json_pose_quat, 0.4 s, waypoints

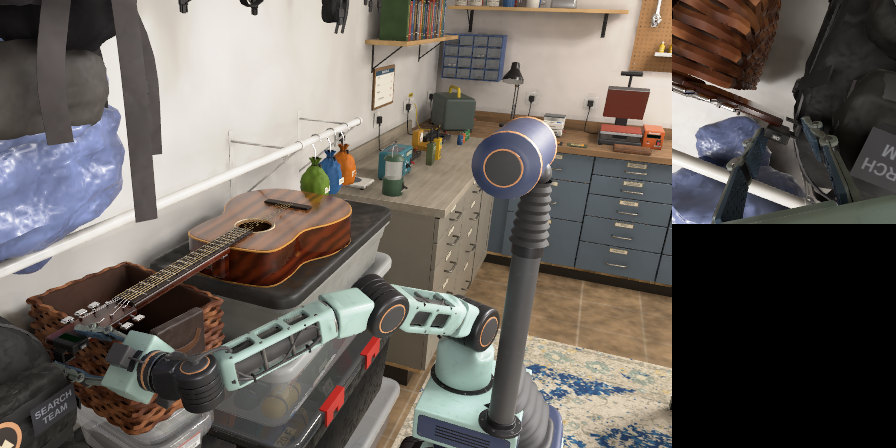R 598 588 1056, 99 -7 -13, -2 80 -60, 57. Camera -148 1193 1622, 37 -86 -35, -91 -41 3
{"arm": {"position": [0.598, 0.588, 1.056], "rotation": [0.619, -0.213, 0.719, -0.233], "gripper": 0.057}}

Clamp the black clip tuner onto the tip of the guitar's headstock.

{"arm": {"position": [0.599, 0.579, 1.056], "rotation": [0.618, -0.213, 0.720, -0.233], "gripper": 0.045}}
